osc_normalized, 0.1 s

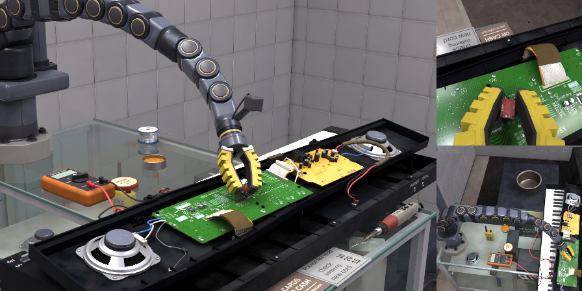R 702 -45 117, 64 -40 -65, -47 -88 8, 13. Camera 1389 -969 557, -60 74 -31, 78 63 2

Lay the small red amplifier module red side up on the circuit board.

[0.003, -0.012, -0.016, 0.000, 0.000, 0.000, 0.76]
